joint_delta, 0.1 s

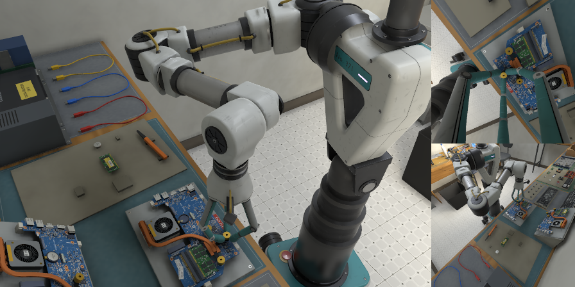R joints 86 15 -86 134 83 -98 165, 352 87 44, 0 0 -100, 68 -73 0, 12, tips 0 -11 199, 12 6 199, -11 7 199. Torso joints 269. Base. Camera 492 487 694, -20 -71 -68, -96 28 0

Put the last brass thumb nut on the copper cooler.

R507503497500504507308501t500499500i500500500m499501500 B500500500
